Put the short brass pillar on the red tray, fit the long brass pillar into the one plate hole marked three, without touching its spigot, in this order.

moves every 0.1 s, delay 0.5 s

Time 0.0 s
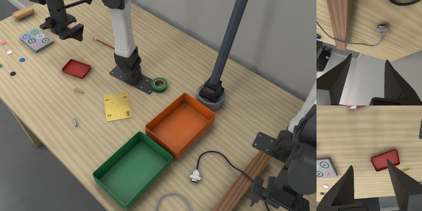C553 R418688479499600500584500445075 L565686305467584457586508450075

hold
R500499494499496500500
R499497485498491500492
R498494472497481501500
R497491458496471501488
R499490449495464501500
R503489444494460500494
R510491443494459499500
R518495445494459499494
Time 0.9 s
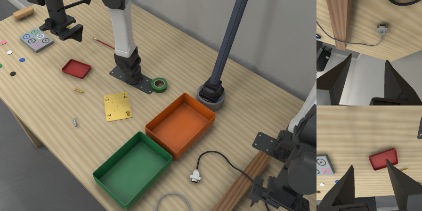C553 R417688476500600498588499452067 L565686305467584457586508450075

R528499445494458498500
R538501445495458497494
R548503446495458497500
R559506449495459496494
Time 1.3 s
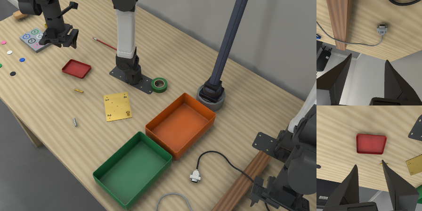C553 R416684456501600491600499498055 L565686305467584457586508450075

R568509452496459496500
R573511454497459496495
R574515458498461496500
R571519461499464495500
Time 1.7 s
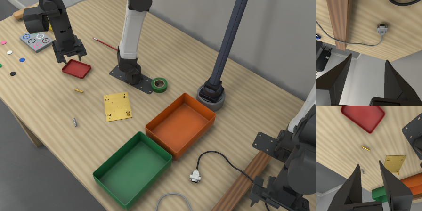C553 R427683434510599487586498551043 L565686305467584457586508450075

R557523470500469495500
R540525478501475496500
R524523486501482497500
R514518490501487498500
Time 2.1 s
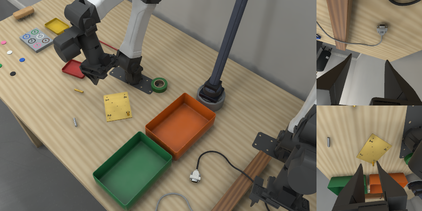C553 R453687414521597489546500589032 L565686305467584457586508450075

R507511495501492499500
hold
hold
R501504501501499500497
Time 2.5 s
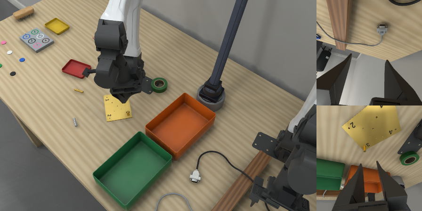C553 R472695402529596497508500600032 L565686305467584457586508450075

R499508501500498501497
R497513500500497502497
R497518500500496502500
R498522499500496502500
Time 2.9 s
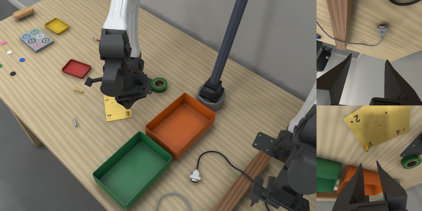C553 R474698399530596500499500600032 L565686305467584457586508450075

R499522500501497502500
R499519500
R500515500
R500511501
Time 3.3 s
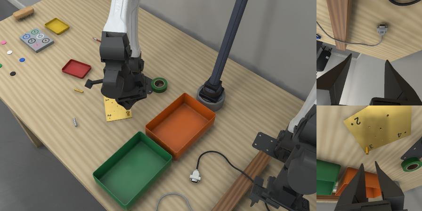C553 R474701399528596500497500600026 L565686305467584457586508450075

R500507502
hold
hold
hold
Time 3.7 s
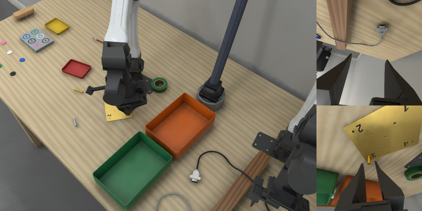C553 R473708399527596501495500600026 L565686305467584457586508450075

R500501502500499500474
R499500502
R499495500
R499489499499500501500
R498481500
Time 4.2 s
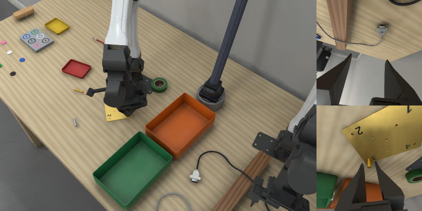C553 R473710399527596501495500600026 L565686305467584457586508450075

R496477501
R497482501
hold
hold
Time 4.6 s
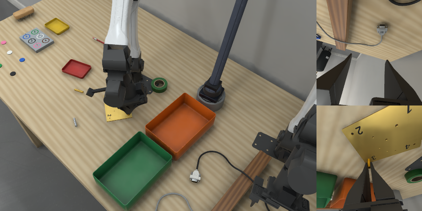C553 R473709399527596502494500600007 L565686305467584457586508450075

hold
R486495502499506500500
R471492507499514500500
R452491513499524500500
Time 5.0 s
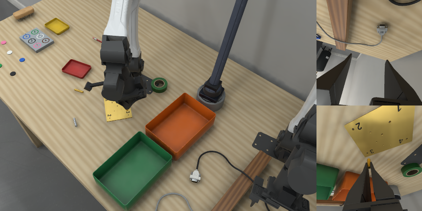C553 R473703400526596501495500600007 L565686305467584457586508450075

R441490519500531501500
R436490524500536500500
R439491528500538499500
R442493531499539499500
R448495532499539499500
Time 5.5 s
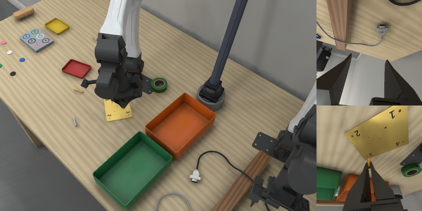C553 R467702402526596499504500600007 L565686305467584457586508450075

R456497536499540499500
R463500541499540499500
R471502547499540500500
R477505551499539500500
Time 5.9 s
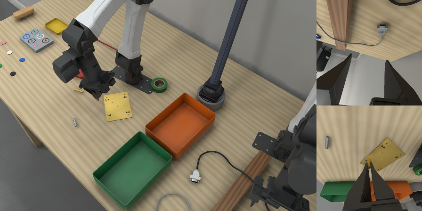C553 R444699410522597487548500588007 L565686305467584457586508450075

R484508554499539499500
R490512554499537498500
R495516544499529498500
R497520531499520498500
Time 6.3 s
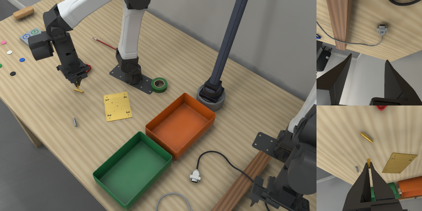C553 R426698425513596477586501551007 L565686305467584457586508450075

R499521517499511498500
R499520507
R500515502
R501510500
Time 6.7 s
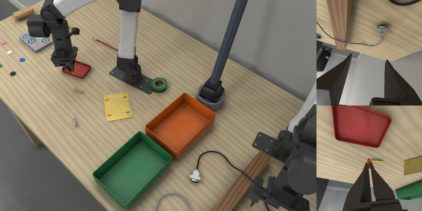C553 R418701445500596473600501503007 L565686305467584457586508450075

hold
hold
R501506500
R501507500499500500521
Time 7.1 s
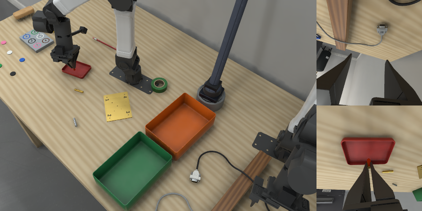C553 R417707454496596474599500486007 L565686305467584457586508450075

hold
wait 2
R500503500
R499495500
R498486500500501501500
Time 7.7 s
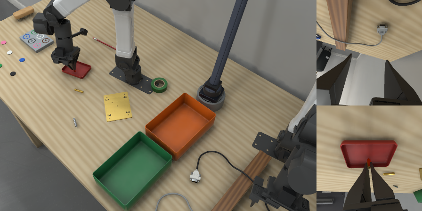C553 R417709454496596473599500485009 L565686305467584457586508450075

R497476499503505501500
R497471497506510501500
R497471492511520502500
R499476487514529504500
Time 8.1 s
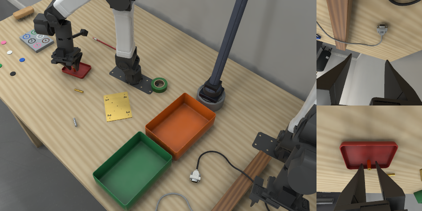C553 R417710454496596473599500485028 L565686305467584457586508450075

R503482483514537507500
R506487483512541510500
R507491482509541514500
R508493481505541517500
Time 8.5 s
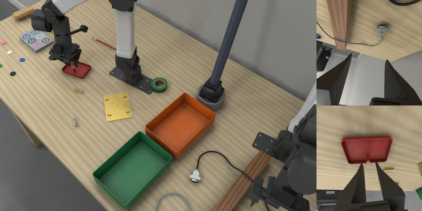C553 R417703454496597477598499479028 L565686305467584457586508450075

R507495481501539521500
R507497481497538524503
R507499480493536526500
R507501480489535527500
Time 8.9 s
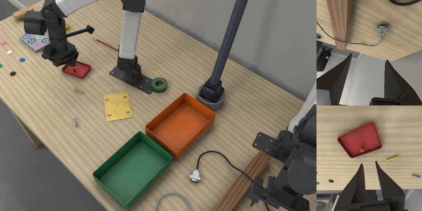C553 R418696448483599499579513439028 L565686305467584457586508450075

R507506481487530525500
R508511480487525523500
R508517480488518518500
R507521481490513514500
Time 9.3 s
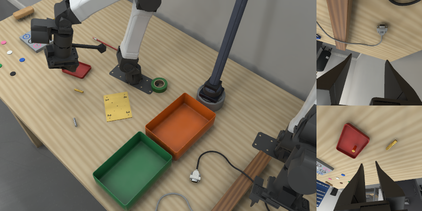C553 R421694441463591516531529409030 L565686305467584457586508450075

R505519485494508509500
R504514489497504506500
R502508495499502503500
hold
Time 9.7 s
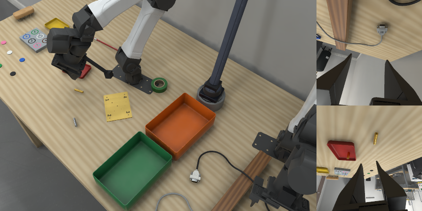C553 R424696433443579523483515403031 L565686305467584457586508450075

hold
hold
R499506502501501503497
R499510504501502505494
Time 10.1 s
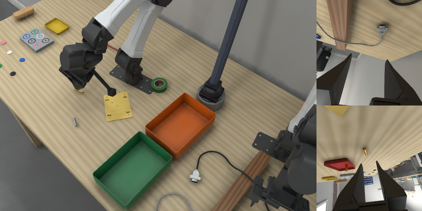C553 R426702426435573523469502405031 L565686305467584457586508450075

R499515507502503505500
R499516507502503505500
R499514505
R500510502501500502500
R500505501
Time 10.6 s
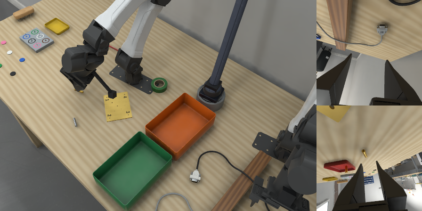C553 R426703426434572523468502405028 L565686305467584457586508450075

hold
hold
R501502501
hold
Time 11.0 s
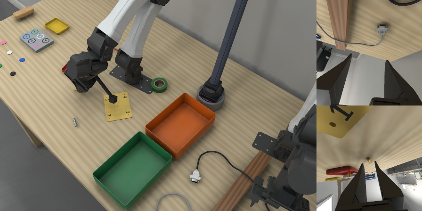C553 R426709428431568527465502406025 L565686305467584457586508450075

hold
R500503501501500500497
R501505500501500500495
R502506500
R502506500500500501480
hold
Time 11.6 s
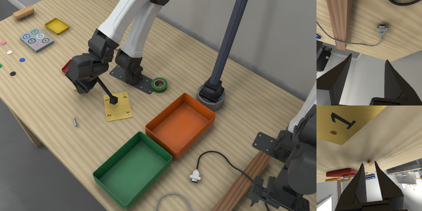C553 R426710428431567526466502406025 L565686305467584457586508450075

hold
hold
R503505500
R502500499
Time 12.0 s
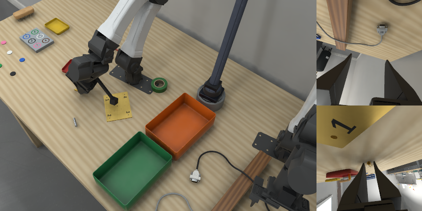C553 R427711428431567527466502406020 L565686305467584457586508450075

R503493497498500498500
R507483493496499495500
R512474487493498491500
R524472478489497482500
R537477472485497472500
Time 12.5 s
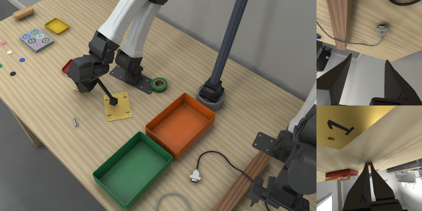C553 R426711428430566527466502406007 L565686305467584457586508450075

R548481470484499465500
R552484469485501463500
R554485469486504461500
R554486469487506461500
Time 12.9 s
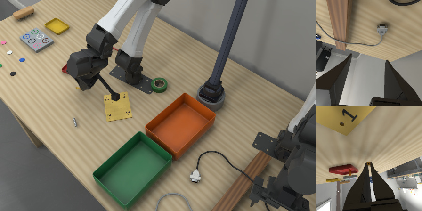C553 R430705426436574523468501405007 L565686305467584457586508450075

R555489470490508461500
R553493472492509462500
R541499476494508469500
R527506482496506479500
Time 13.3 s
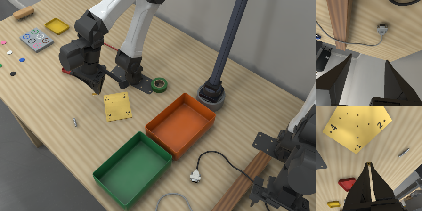C553 R449698414477597504468496405007 L565686305467584457586508450075

R515511490499503489500
R508512497500501495500
R504508500
hold
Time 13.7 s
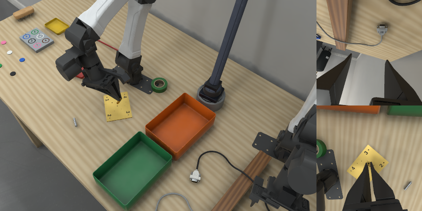C553 R469695402528595489458502409007 L565686305467584457586508450075

hold
hold
R501506501501500500500
R501511503503500501500
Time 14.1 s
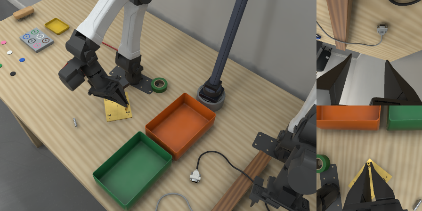C553 R474698399539591486455505411007 L565686305467584457586508450075

R501515504504500502500
R502516504504499502500
R503516503503499501500
R502514502503500501500
R501511502
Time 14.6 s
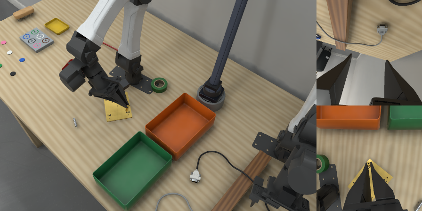C553 R474700399539591486456505411007 L565686305467584457586508450075

R500508501
R499506502501500501500
R497506502502500502500
hold
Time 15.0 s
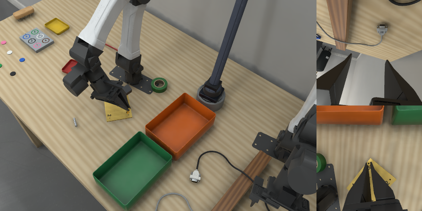C553 R475705400537592490456508410007 L565686305467584457586508450075

hold
R498504499501500502500
R499503496500500501500
R499503495
R499503495499500501500
R497505499498500500500
R497507502497500498500
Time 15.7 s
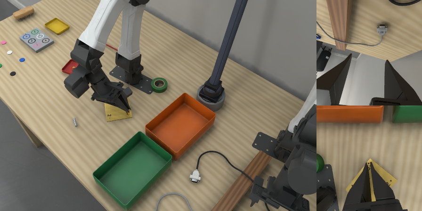C553 R475707400536593490456508411007 L565686305467584457586508450075

R495509505495499495500
R493511507493499493500
R491513507492499493500
R488515507492498495500
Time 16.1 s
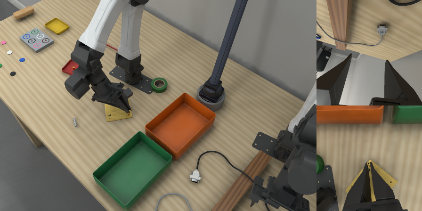C553 R475707399537592490456508411007 L565686305467584457586508450075

R486518508493497498500
R484521508495496502500
R484521507
R485520505501497509500
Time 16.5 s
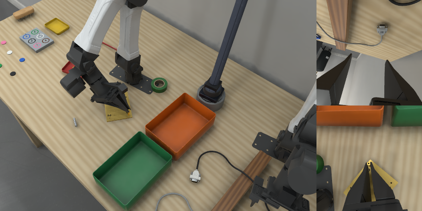C553 R474707400547586482456505410007 L565686305467584457586508450075

R485519505
hold
hold
R490513503502498508500
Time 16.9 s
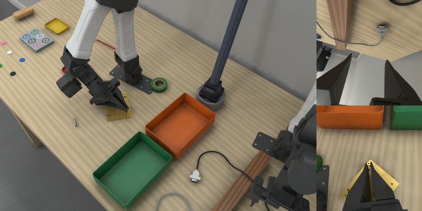C553 R473708402557578474458500409007 L565686305467584457586508450075

R494507502501499505523
R494506502501499504500
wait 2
R495504501
R496497500499499502500
R496488499499500501503
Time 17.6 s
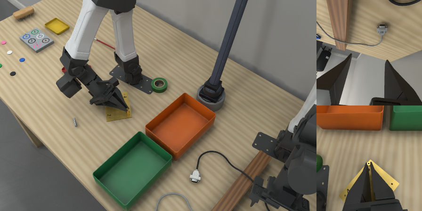C553 R474707402559576472457500410011 L565686305467584457586508450075

R493480500501501504500
R489474502503501508512
R484469507506500515500
R481466510509500519505
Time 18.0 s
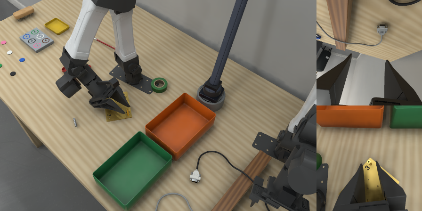C553 R473708402558577473458500409030 L565686305467584457586508450075

R483471509508500518500
R487480507506501513500
R493489504504500507500
hold
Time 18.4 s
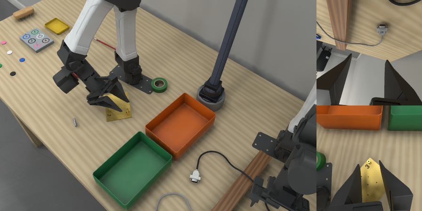C553 R471702403555579474458500409045 L565686305467584457586508450075

hold
hold
hold
hold
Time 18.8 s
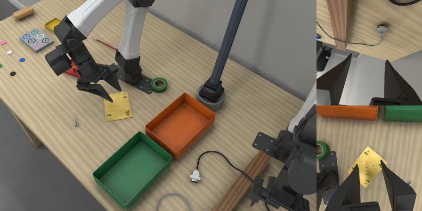C553 R465692406536591482458499409050 L565686305467584457586508450075

hold
hold
hold
hold
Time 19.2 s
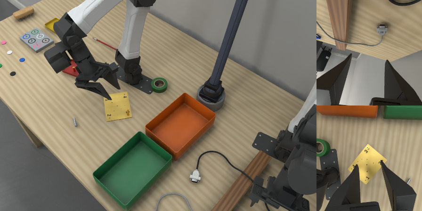C553 R464691406535592484458500409050 L565686305467584457586508450075

hold
hold
hold
hold
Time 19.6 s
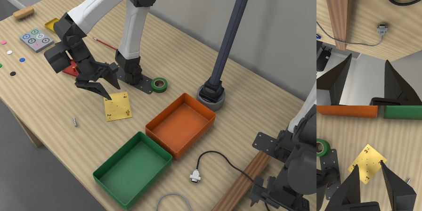C553 R464691406535592484458500409050 L565686305467584457586508450075

hold
